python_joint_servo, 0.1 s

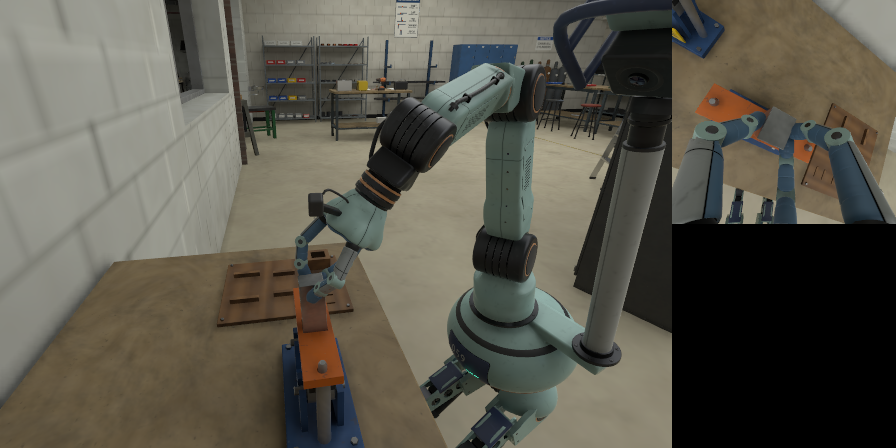R joints -23 -6 96 -31 53 139, 505 100 224, 55 -15 -82, -24 -97 1, 20, tips 0 -31 147, 8 9 143, -8 8 143. Torso joints 108. Base. Camera 656 515 516, -38 -83 -41, -91 42 0
arm.servo_j([-0.407, -0.104, 1.672, -0.548, 0.930, 2.420])
arm.gripper.move(0.020)
arm.move_thumb(0.000, -0.031, 0.147)
arm.move_index(0.008, 0.009, 0.143)
arm.move_middle(-0.008, 0.008, 0.143)
torso.move(0.108)
base.move(0.000, 0.000, 0.000)

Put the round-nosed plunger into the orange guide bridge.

arm.servo_j([-0.417, -0.117, 1.705, -0.578, 0.907, 2.455])
arm.gripper.move(0.005)
arm.move_thumb(0.000, -0.005, 0.135)
arm.move_index(0.010, -0.007, 0.139)
arm.move_middle(-0.007, -0.006, 0.139)
